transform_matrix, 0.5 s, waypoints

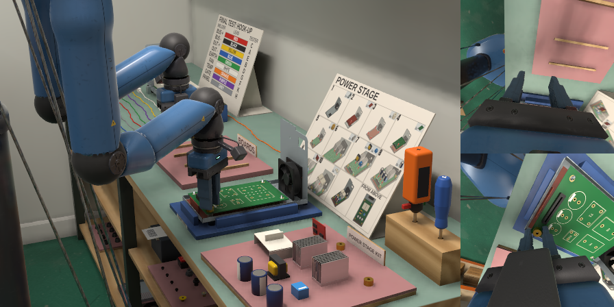R 344 -42 68, 0 0 -100, 76 65 0, 23. L 368 252 137, 0 0 -100, 100 0 0, 50. Base. Camera -138 -1462 704, 33 88 -33, 93 -36 -3
right matrix: -0.652 0.758 -0.003 0.344 0.758 0.652 0.004 -0.042 0.005 0.001 -1.000 0.068; gripper: 0.023
left matrix: -0.001 1.000 -0.001 0.368 1.000 0.001 0.001 0.252 0.001 -0.001 -1.000 0.137; gripper: 0.050
base: 0.000 0.000 0.000

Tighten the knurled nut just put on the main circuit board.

right matrix: -0.995 -0.099 0.000 0.344 -0.099 0.995 0.002 -0.042 -0.001 0.002 -1.000 0.061; gripper: 0.009
